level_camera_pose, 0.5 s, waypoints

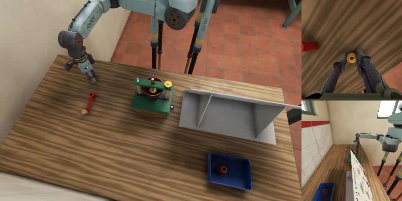R -328 701 512, 0 100 0, -48 0 88, 28. Base. Camera 725, -2 89 46, 100 2 0
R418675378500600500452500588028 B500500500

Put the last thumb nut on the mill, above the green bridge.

R447644363500600500415500553019
